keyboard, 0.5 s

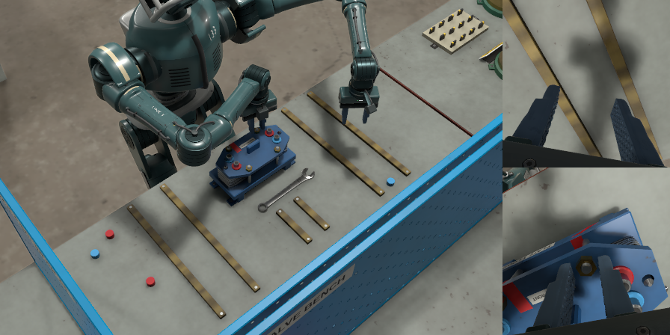R 13 1409 1230, 0 100 0, 89 0 46, 25. L 312 1402 1254, 0 100 0, -100 0 -3, 52. Base. Camera 2364, 0 80 61, 100 0 0

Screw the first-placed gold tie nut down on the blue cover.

R> f4 q58
